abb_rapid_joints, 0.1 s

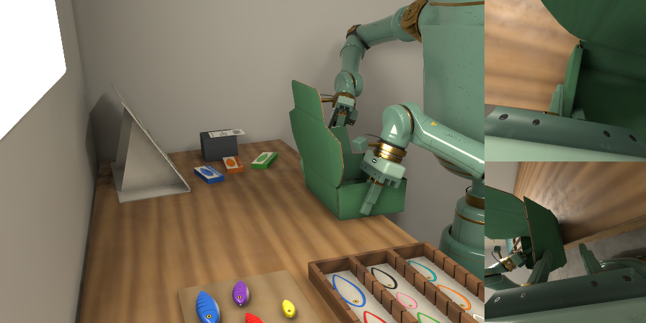R joints 42 82 -76 137 36 -24 101, 361 -207 90, 49 59 -64, -6 -71 -70, 52. L joints 22 20 -39 118 49 -117 79, 442 130 23, 43 -3 -90, -7 -100 0, 10. Torso joints 338. Base. Camera 945 1110 466, -22 -93 -28, -97 25 -7
T_ROB_R: MoveAbsJ [41.9,82.0,-75.9,136.8,36.2,-24.4,101.3], vmax, fine, tool0;
T_ROB_R: g_MoveTo 52.2;
T_ROB_L: MoveAbsJ [22.0,20.2,-39.0,117.6,49.4,-117.1,79.2], vmax, fine, tool0;
T_ROB_L: g_MoveTo 9.6;
Set_torso [338.3];
Set_base [0.0,0.0,0.0];

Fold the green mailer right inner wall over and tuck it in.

T_ROB_R: MoveAbsJ [42.4,81.2,-75.6,136.7,37.3,-25.4,101.1], vmax, fine, tool0;
T_ROB_R: g_MoveTo 52.4;
T_ROB_L: MoveAbsJ [21.7,20.9,-39.7,117.1,47.9,-114.5,78.1], vmax, fine, tool0;
T_ROB_L: g_MoveTo 8.8;
Set_base [0.1,-0.1,0.0];
